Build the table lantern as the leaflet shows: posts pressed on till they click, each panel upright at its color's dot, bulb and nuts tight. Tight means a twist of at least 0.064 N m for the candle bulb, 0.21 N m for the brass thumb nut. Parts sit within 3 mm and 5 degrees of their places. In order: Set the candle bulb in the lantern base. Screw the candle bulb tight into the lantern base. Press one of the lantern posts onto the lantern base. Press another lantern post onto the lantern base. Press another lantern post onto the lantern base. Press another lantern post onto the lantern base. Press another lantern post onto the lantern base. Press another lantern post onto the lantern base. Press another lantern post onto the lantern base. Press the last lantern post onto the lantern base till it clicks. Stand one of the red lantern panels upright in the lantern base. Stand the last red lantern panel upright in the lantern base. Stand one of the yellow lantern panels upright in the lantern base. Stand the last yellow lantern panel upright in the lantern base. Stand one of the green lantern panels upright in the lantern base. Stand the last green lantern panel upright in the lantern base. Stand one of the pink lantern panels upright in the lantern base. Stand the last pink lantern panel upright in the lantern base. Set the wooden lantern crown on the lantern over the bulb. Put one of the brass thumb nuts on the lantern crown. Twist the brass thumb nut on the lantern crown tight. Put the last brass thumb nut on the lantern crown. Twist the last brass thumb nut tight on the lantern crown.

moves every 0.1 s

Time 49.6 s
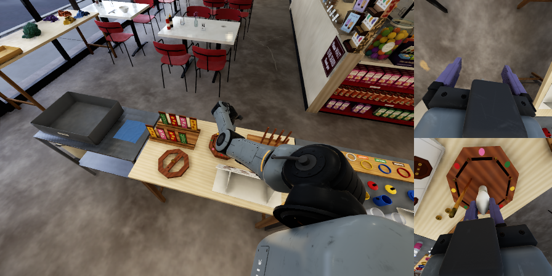C555 R532714405500600500439500580029e522626332 L454685207483598507541500591094e520646133 E434555

hold
hold
hold
R501500501500488500500
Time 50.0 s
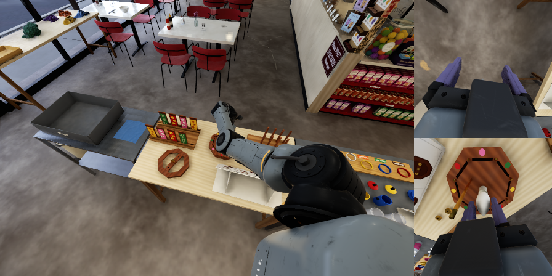C555 R532714405500600500437500578037e522626332 L454685207483598507541500591094e520646133 E434555

R501500501500467500500
R500500500500453500500
R500500499500450500500e511516488
R500500500500449500500
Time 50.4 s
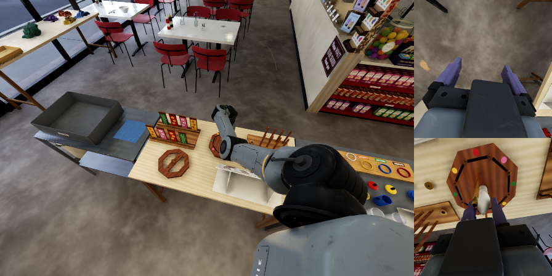C555 R533714405501600500402501519037e526631329 L454685207483598507541500591094e520646133 E434555

R500501499500449500500
R499500500500450501500
R500500500500450501500
R500500500500449500500e517515486
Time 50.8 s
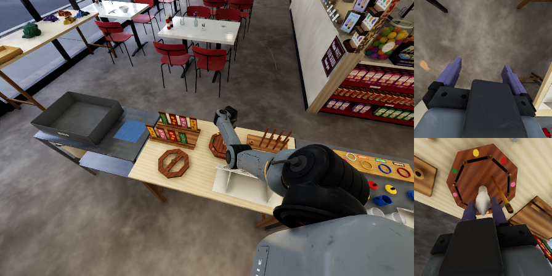C555 R533714405500600500417500444037e532636324 L454685207483598507541500591094e520646133 E434555

R500500500500449500500
R500501500500450501500
R500500501500450501500
R500500500500450501500
